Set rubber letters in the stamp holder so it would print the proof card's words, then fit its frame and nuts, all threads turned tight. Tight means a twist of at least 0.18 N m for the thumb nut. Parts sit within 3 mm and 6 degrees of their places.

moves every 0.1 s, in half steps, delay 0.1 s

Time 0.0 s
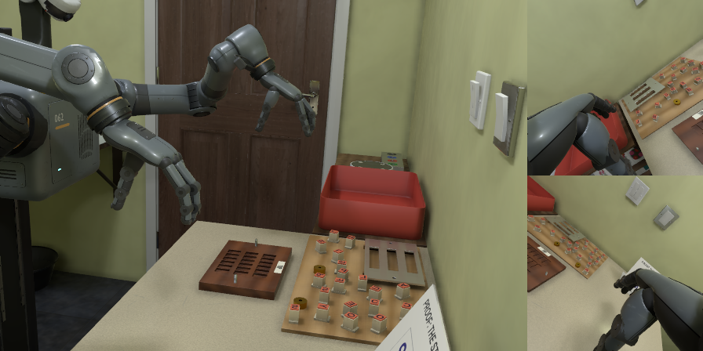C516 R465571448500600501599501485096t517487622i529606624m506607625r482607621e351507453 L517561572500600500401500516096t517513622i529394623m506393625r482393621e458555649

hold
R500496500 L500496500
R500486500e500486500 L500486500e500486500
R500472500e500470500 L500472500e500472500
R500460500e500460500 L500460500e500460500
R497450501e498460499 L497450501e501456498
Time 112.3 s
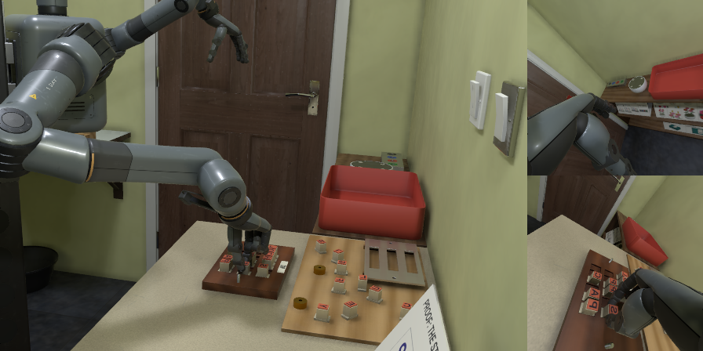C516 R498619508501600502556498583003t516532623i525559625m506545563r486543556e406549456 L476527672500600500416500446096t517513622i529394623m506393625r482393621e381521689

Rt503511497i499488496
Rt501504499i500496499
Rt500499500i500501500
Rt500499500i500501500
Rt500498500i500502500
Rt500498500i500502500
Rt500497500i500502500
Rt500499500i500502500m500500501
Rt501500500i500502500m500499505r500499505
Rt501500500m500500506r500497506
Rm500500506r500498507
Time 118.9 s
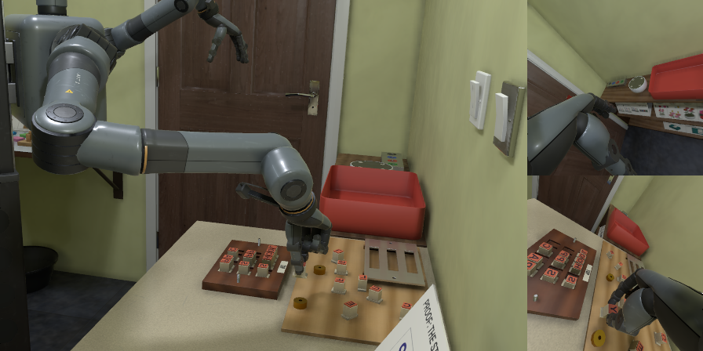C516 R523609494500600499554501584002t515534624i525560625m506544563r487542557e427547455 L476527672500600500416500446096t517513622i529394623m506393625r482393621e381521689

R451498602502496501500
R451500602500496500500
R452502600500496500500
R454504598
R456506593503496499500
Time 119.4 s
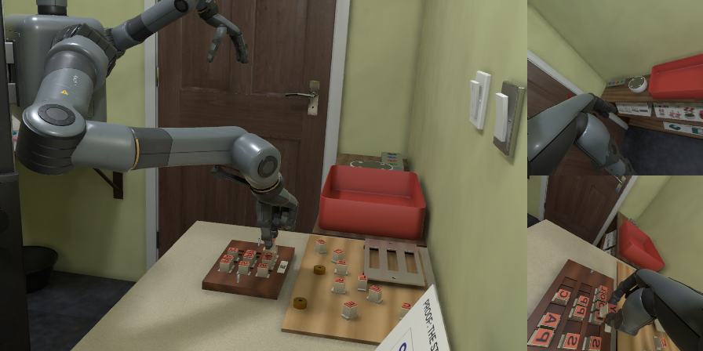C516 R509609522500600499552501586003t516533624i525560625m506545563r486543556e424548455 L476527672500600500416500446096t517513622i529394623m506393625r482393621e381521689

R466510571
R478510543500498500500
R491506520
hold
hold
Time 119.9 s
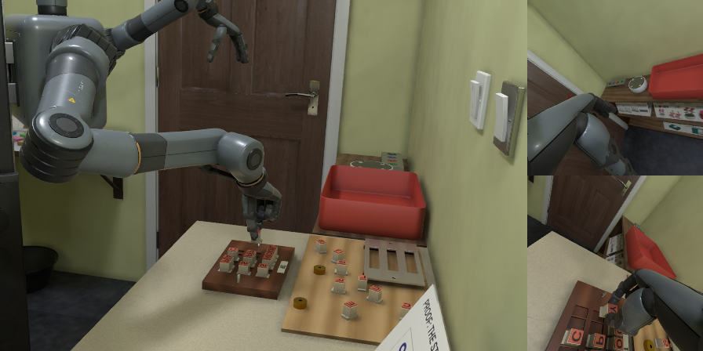C516 R504611533500600499550501587003t516533624i525560625m506545563r486543556e425551457 L476527672500600500416500446096t517513622i529394623m506393625r482393621e381521689

hold
R501514503492504512500
R504526508482508521500
R506526506486506516500
R504524501
R498518499
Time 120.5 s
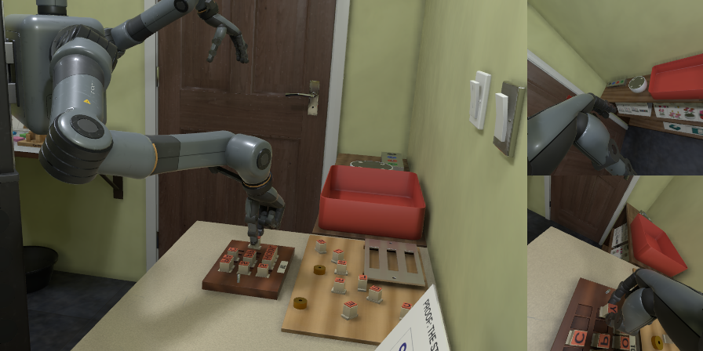C516 R504616534489599490552514584003t516533624i525560625m506545563r486543556e433552459 L477527672500600500416500446096t517513622i529394623m506393625r482393621e381521689

R498508499
R502504501501500498500
R506504502503500497500
R500504500510500489500
R493504495517500483500
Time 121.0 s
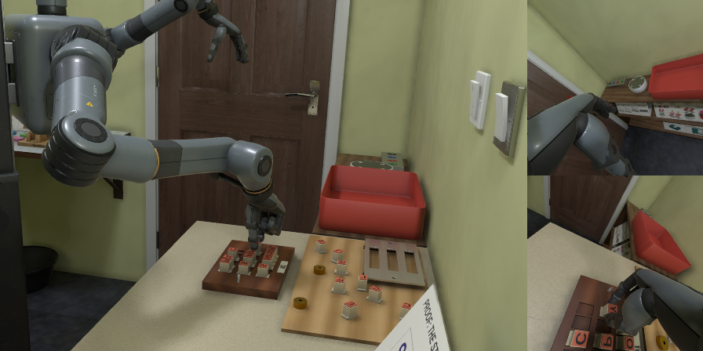C516 R505619534491599493553511584003t517533624i525560625m506545563r486543556e430553459 L476527672500600500416500446096t517513622i529394623m506393625r482393621e381521689

R492504493515500486500
R496504494509500493500
hold
hold
hold
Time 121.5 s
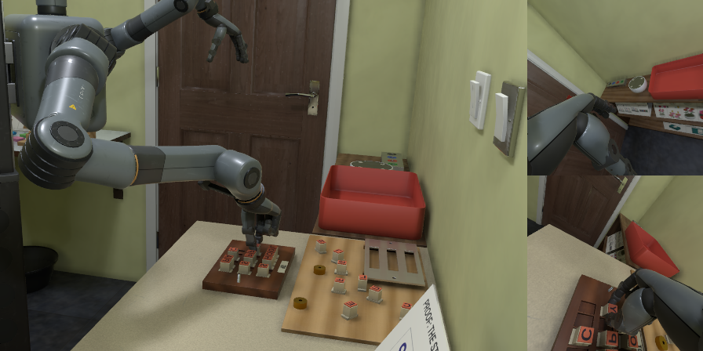C516 R504619533500600502553499585003t517533624i525560625m506545563r486543556e424554458 L476527672500600500416500446096t517513622i529394623m506393625r482393621e381521689

R498502499
Rt502512496i499488496
Rt501504499i500496499
Rt500499500i500501500
Rt500499500i500501500
Rt501498500i500502500
Rt501497500i500502500
Rt501496500i501503500
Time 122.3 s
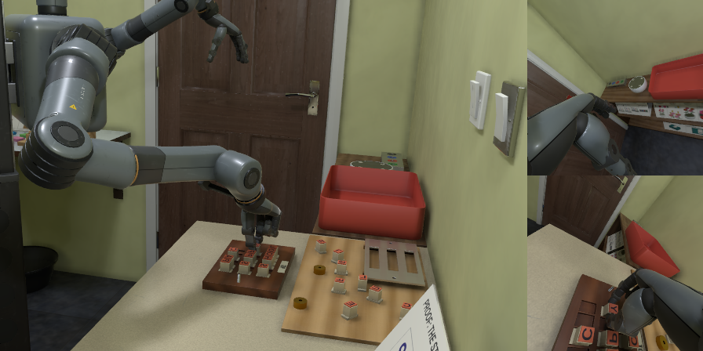C516 R504620533500600502553499585007t517531624i525563625m506545563r486543556e424554458 L476527672500600500416500446096t517513622i529394623m506393625r482393621e381521689

Rt500497500
Rt500498500i500501500m500499503r500499503
Rm500499507r500498506
Rm500498507r500497507
Rm500500507r500499506
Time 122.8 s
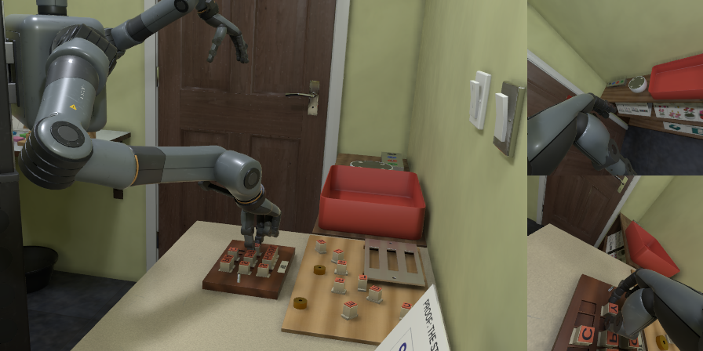C516 R504620533500600502553499585010t517528624i525565625m506544569r487541562e424554458 L476527672500600500416500446096t517513622i529394623m506393625r482393621e381521689

Rm500500505r500500504
Rr500500503
R500498500m500500502
R500490500
R500480500
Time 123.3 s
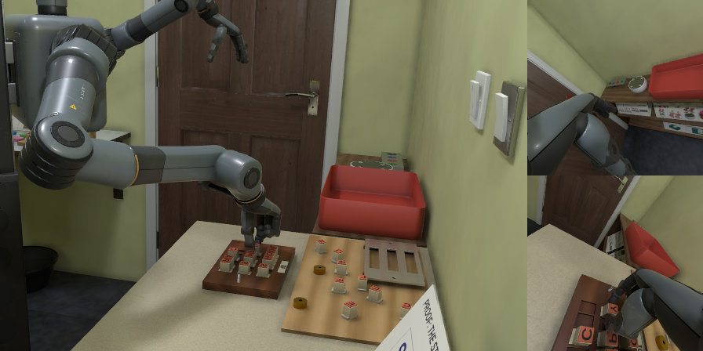C516 R504619533500600502553499585010t517528624i525565625m506543575r487540566e424553458 L476527672500600500416500446096t517513622i529394623m506393625r482393621e381521689

R500474500
R502470501
R517474506499492497500
R538480513498482493500t500498500i500502500
R565484521498468489500t500496500i500504500
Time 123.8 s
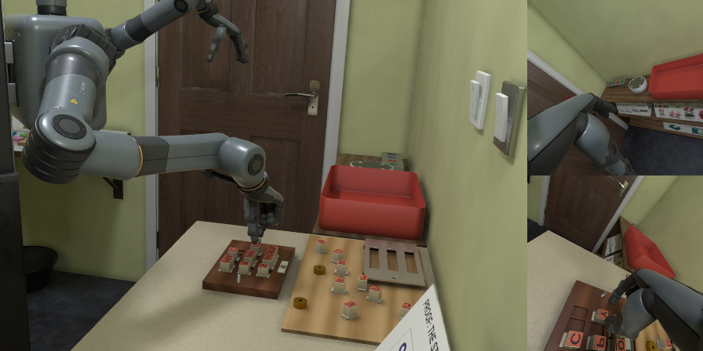C516 R508612535502600501548498588011t517527624i525565625m506544575r487540566e429551457 L476526672500600500416500446096t517513622i529394623m506393625r482393621e381521689

R584486526496458486500
R592488528499456485500
R592490528502456484500
R588496527502458484500
R582504525501460485500
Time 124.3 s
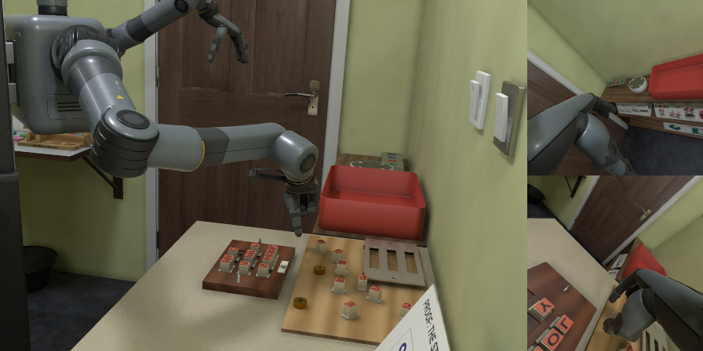C516 R532610542516599504509495599016t517524624i525569625m506544575r487540566e454550467 L476527672500600500416500446096t517513622i529394623m506393625r482393621e381521689

R563508520502470488500
R540508512503480492500
R517506506501490496500
R504502501
hold
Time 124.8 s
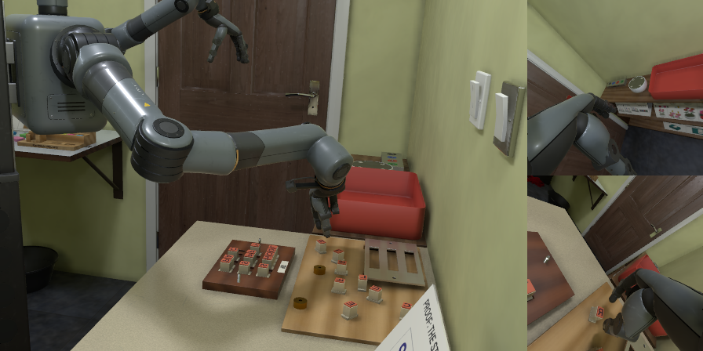C516 R542612546520598509491493599016t517524624i526569625m506544575r487540566e462554475 L476527672500600500416500446096t517513622i529394623m506393625r482393621e381521689

hold
R499514502501500498500
R498528506501498498500
R497534503
R499532502
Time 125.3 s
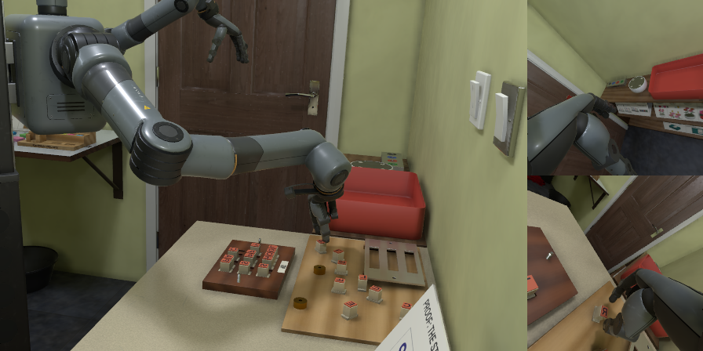C516 R542617547521597509490493599016t517524624i526569625m506544575r487540566e462556476 L476527672500600500416500446096t517513622i529394623m506393625r482393621e381521689

R500526500
R500514500t500505500i499496500
Rt500507500i499493500
hold
Rt500505500i499493500
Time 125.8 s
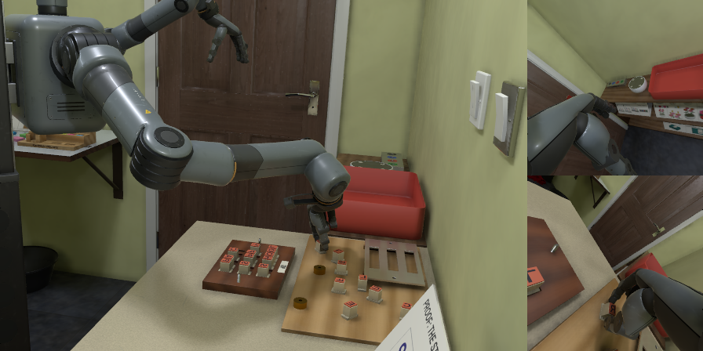C516 R542620547521597509490493599008t517529624i525563626m506544575r487540566e461558477 L476527672500600500416500446096t517513622i529394623m506393625r482393621e381521689

R500500500t500500499i500497499
Rt501506498i500492497m500500499
Rt502513496i499488495m500500497r500500497
Rt502517495i499485494
Ri499486495m500500497r500500497
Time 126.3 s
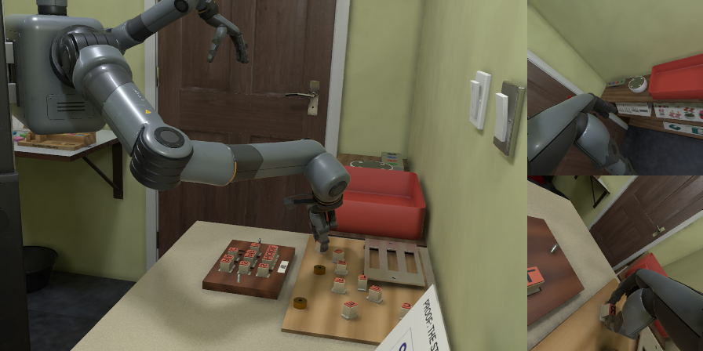C516 R542621547521597509490493599005t516530623i525560625m506544572r487540564e461558477 L476527672500600500416500446096t517513622i529394623m506393625r482393621e381521689

Rm500500497r500500497
Rm500500497r500500497
Rt504515496m500500497r500500497
hold
Rm500500497r500501497
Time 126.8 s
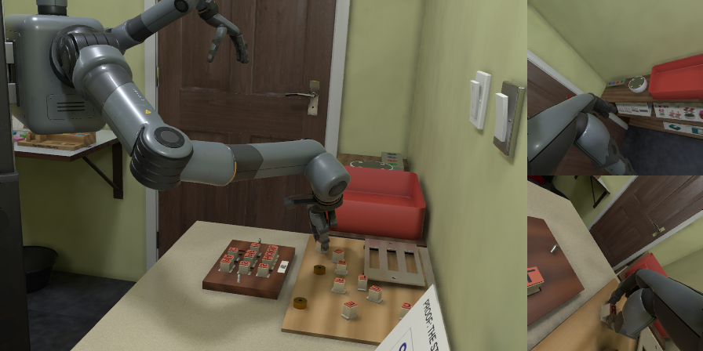C516 R542621547521597509490493599005t515531623i525561625m506544568r487540560e461558477 L476527672500600500416500446096t517513622i529394623m506393625r482393621e381521689

hold
R498492499m500500497r500501498
R498480499
R500466500m500501498r500501499
R499460497500504500500
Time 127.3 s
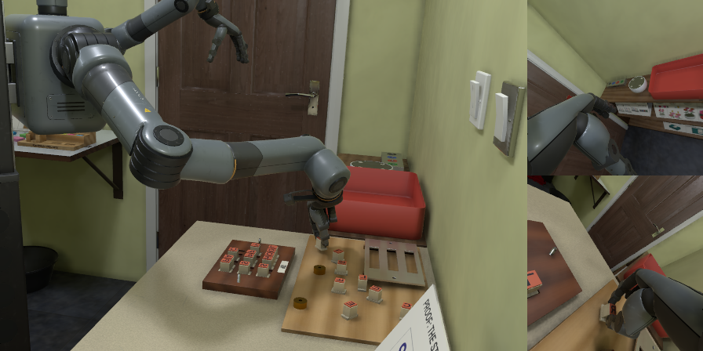C516 R542616547521597509490493599005t515531623i525561625m506544564r487542557e461556476 L476527672500600500416500446096t517513622i529394623m506393625r482393621e381521689

R493468489499518504500
R488480479495536507500
R478486467493560508500
R468488459490578509500
R457488459491584507500e436496460
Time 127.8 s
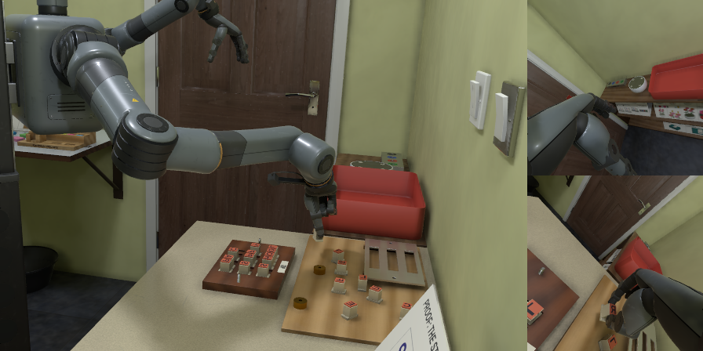C516 R537611539516599495533500594005t515531623i525561625m506545564r487542557e453550466 L476527672500600500416499446096t517513622i529394623m506393625r482393621e381521689

R452492462490586505500e429530479
R448494462489586500500
R442496465491588497500
R433498468491586495500t505515496i499485494r500501499
R426500469491584495500
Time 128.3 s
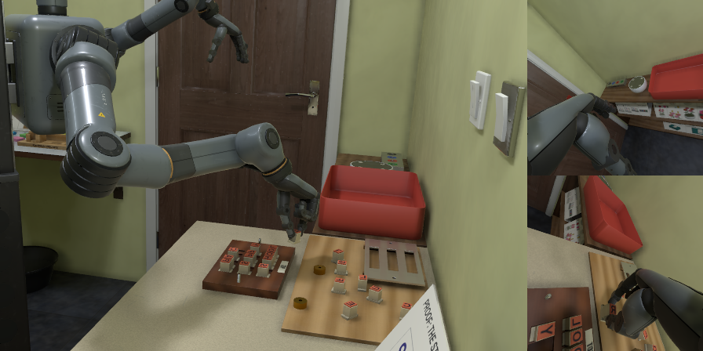C516 R521609528504598479591505541005t516531623i525561625m506545564r486542557e434561465 L476527672499600500416499446096t517513622i529394623m506393625r482393621e381521689

R419502471493582491500
R411504475495582490500
R407506480498578489500e446542532
R405510486500574487500e446536532
R421512489501558490500
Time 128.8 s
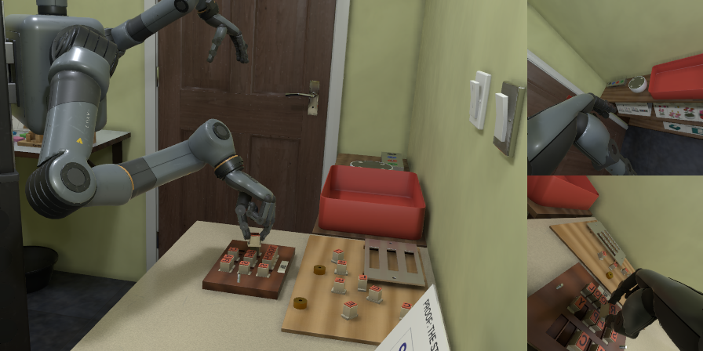C516 R497609521497597477595495468005t516531623i525561625m506545564r486543556e417573472 L476527672500600500416500446096t517513622i529394623m506393625r482393621e381521689

R445514493502538494500
R469512498501522498500
R487506500
hold
hold
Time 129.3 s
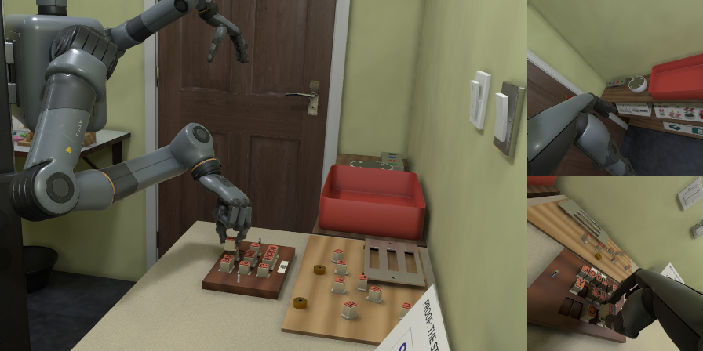C516 R490611520496598478587492450005t516531623i525561625m506545564r486543556e412575475 L476527672500600500416500446096t517513622i529394623m506393625r482393621e381521689

R503514497513502511500
R507528492526504518500
R505530493519504511500
R499526497
R498516499
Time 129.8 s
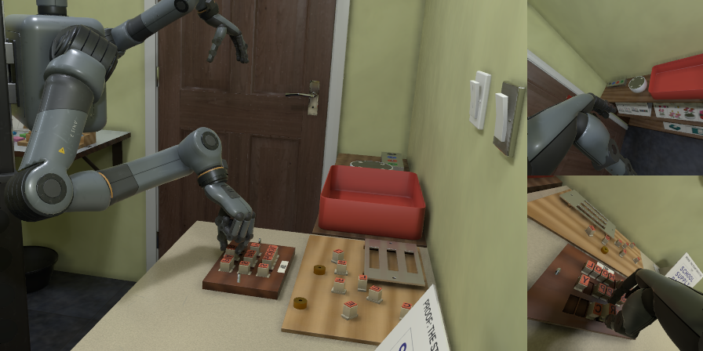C516 R490617520488599491585506448005t516531623i525561625m506545564r486543556e408576476 L476527672500600500416500446096t517513622i529394623m506393625r482393621e381521689

R500510500
R503504499496500499500
R503502497492500499500
R502504501487498495500
R498504506482498491500e518500496
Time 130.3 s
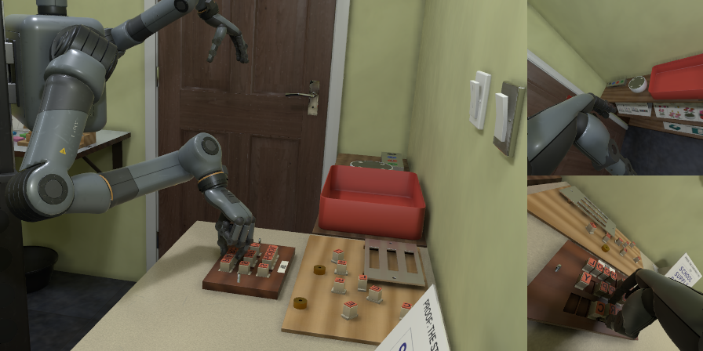C516 R491618520490598485586501448005t516531623i525560625m506545564r486543556e410576477 L476527672500600500416500446096t517513622i529394623m506393625r482393621e381521689

R495504507484500492500
R498506506
R499504502498500499500
hold
hold
hold
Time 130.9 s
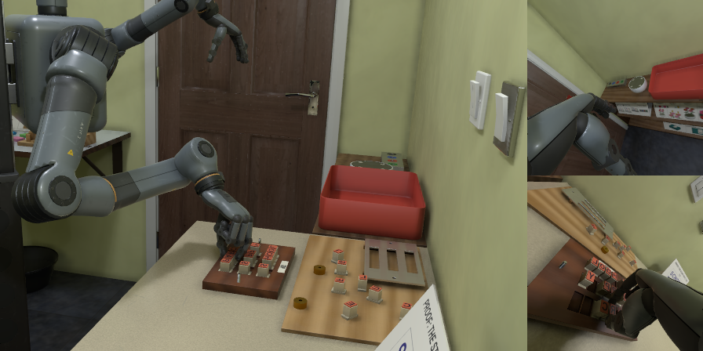C516 R490619520493597478586494449005t516531623i525561625m506545564r486543556e412577477 L476527672500600500416500446096t517513622i529394623m506393625r482393621e381521689

Rt503512497i499489497
Rt501504499i500496499
Rt500499500i500501500
Rt500499500
Rt500498500i500501500
Rt500498500i500502500
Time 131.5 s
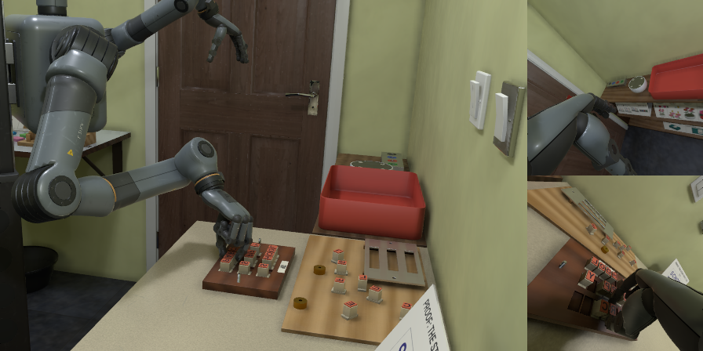C516 R490619520493597478586494449008t516529624i525562625m506545564r486543556e412577477 L476527672500600500416500446096t517513622i529394623m506393625r482393621e381521689

Rt500497500i500503500
hold
Rt500499500i500503500
Ri500503500
Ri500503500
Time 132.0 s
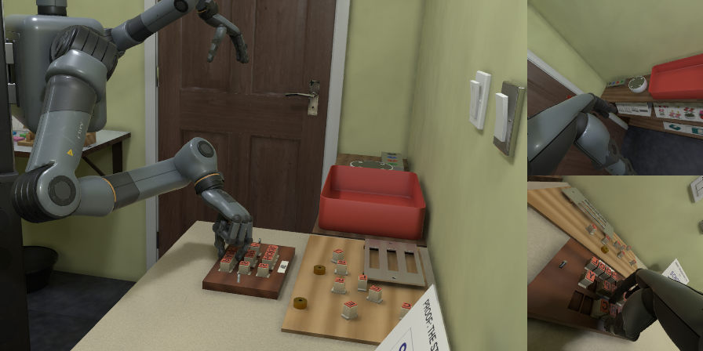C516 R490619520493597478586494449011t516526623i525563624m506545564r486543556e412577477 L476527672500600500416500446096t517513622i529394623m506393625r482393621e381521689

Ri500504500
hold
hold
Ri500504501
R501492498
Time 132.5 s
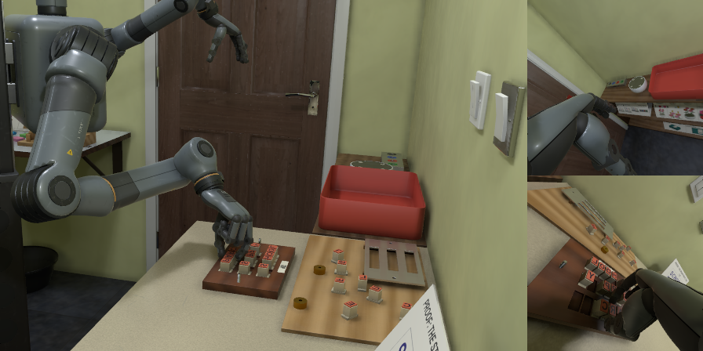C516 R490619520494597478586494449012t516526623i525564624m506545564r486543556e412577477 L476527672500600500416500446096t517513622i529394623m506393625r482393621e381521689

R501482498
R500474500i500501501m500500502r500499502
R504472501t501500500i500499500m500499505r500499505
R520476492500504500500m500500506r500499505
R543482479503508499500t501498500i500501500m500500506r500499505
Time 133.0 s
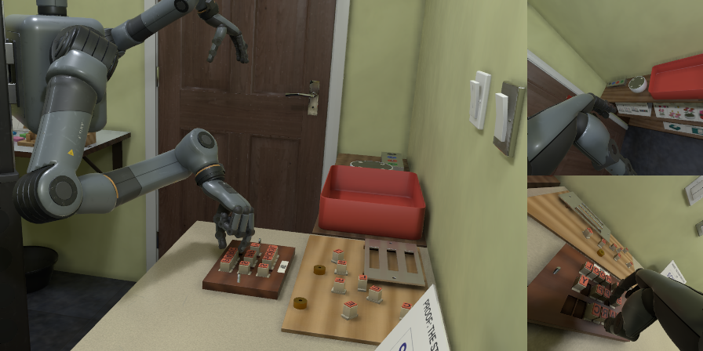C516 R492613520493597478585494448013t517526623i525567625m506544568r487542560e413577477 L476526672500600500416500446096t517513622i529394623m506393625r482393621e381521689

R576486465507512498500m500500506r500499505e539508510
R601488453510518495500t500498500r500499505e555508513
R610488448510520495500i500501500m500500503
R610490448510518495500
R610492448509518493500
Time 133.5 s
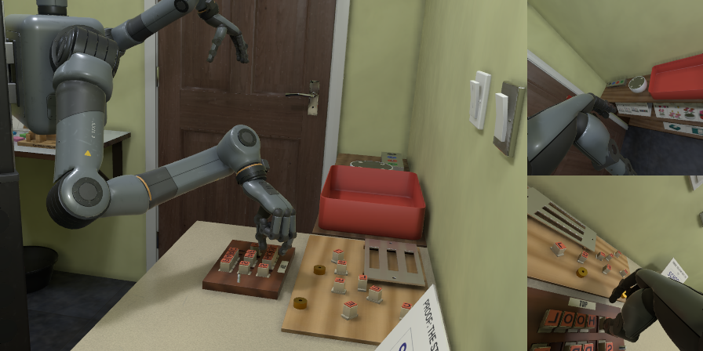C516 R518610508493599487576497435016t517524623i525568625m506544575r487541566e428580482 L476527672500600500416500446096t517513622i529394623m506393625r482393621e381521689

R610496448509518493500e572496517
R612498448509518493500e577488517
R612500447507520492500e577484521
R605504448507518492500
R597506454507516492500
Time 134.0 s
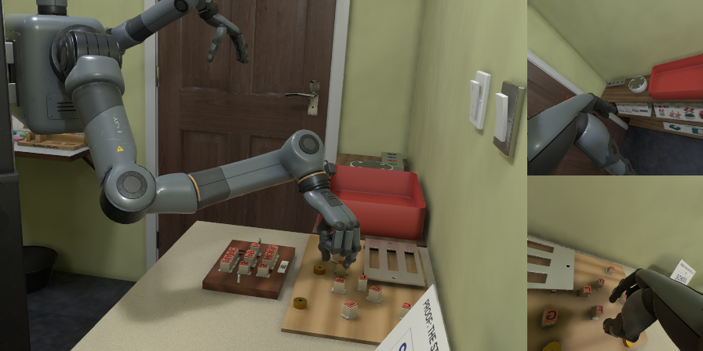C516 R548610494497600497563500422016t517524623i525569625m506544575r487541566e449577488 L476527672500600500416500446096t517513622i529394623m506393625r482393621e381521689

R574506465505514493500
R549506477502508494500
R521506488
R506502496499502497500
hold
